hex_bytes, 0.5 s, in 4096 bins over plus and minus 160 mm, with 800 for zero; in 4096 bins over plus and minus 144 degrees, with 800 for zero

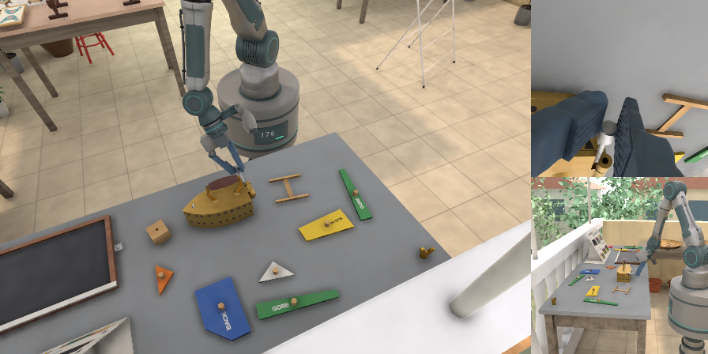R -114 724 681, 41 86 -30, 88 -30 36, 12. Base. Camera 793, -3 75 66, 100 4 0

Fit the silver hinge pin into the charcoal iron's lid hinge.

7B98068187FE8007FFFFF800800800
